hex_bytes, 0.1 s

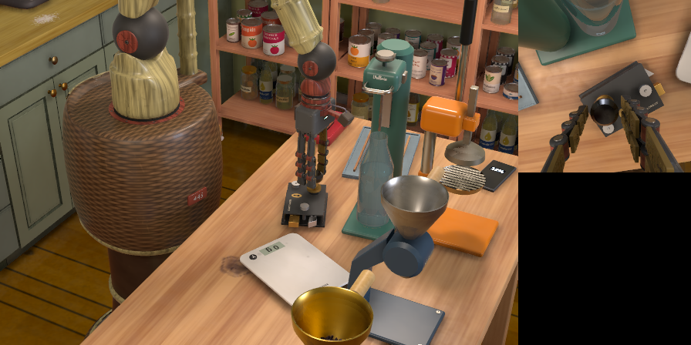R 118 1027 1629, 1 100 0, -59 0 -81, 50. Camera 1116, 0 53 85, 100 1 0

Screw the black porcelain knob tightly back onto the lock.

800800800800800800BA8
